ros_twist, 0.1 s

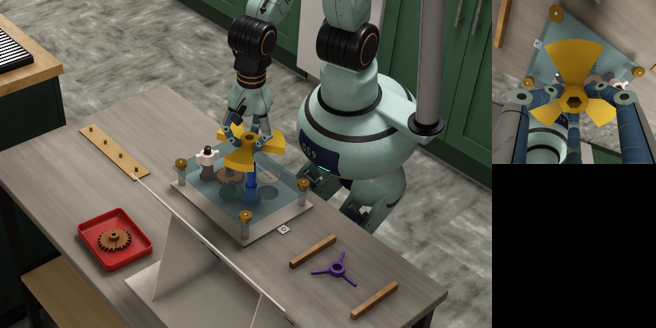R 340 80 172, -1 -1 -100, 2 -100 1, 34, tips 0 -25 146, 22 13 146, -22 12 146. Base. Camera 1171 1030 1115, -51 -59 -63, -77 64 2

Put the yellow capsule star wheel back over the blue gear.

twist: {linear: {x: 0.001, y: 0.011, z: -0.085}, angular: {x: 0.00, y: 0.00, z: 0.00}}
gripper: {position: 0.019}
thumb: {thumb_x: 0.000, thumb_y: 0.000, thumb_z: 0.000}
index: {index_x: 0.000, index_y: 0.000, index_z: 0.000}
middle: {middle_x: 0.000, middle_y: 0.000, middle_z: 0.000}
cmd_vel: {linear: {x: 0.000, y: 0.000}, angular: {z: 0.00}}
